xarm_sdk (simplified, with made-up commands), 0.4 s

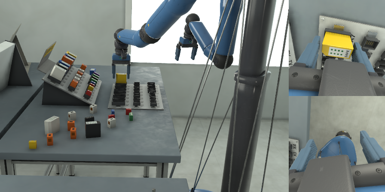R 364 -384 143, 17 -10 -98, -57 -82 -2, 94. L 598 -82 57, 0 0 -100, -83 -55 0, 68. Base. Camera -440 1363 588, 49 -80 -34, -85 -53 4
right.set_servo_cartesian([364.4, -384.0, 142.5, -179.1, -11.5, -34.8])
right.set_gripper_position(850)
left.set_servo_cartesian([598.3, -81.9, 57.1, 179.9, 0.1, -56.3])
left.set_gripper_position(614)
base.move(0.0, 0.0, 0.0)

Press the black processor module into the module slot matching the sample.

right.set_servo_cartesian([363.6, -383.7, 142.9, -179.0, -11.6, -34.8])
left.set_servo_cartesian([592.5, -70.0, 88.7, 179.9, 0.0, -56.1])
left.set_gripper_position(651)
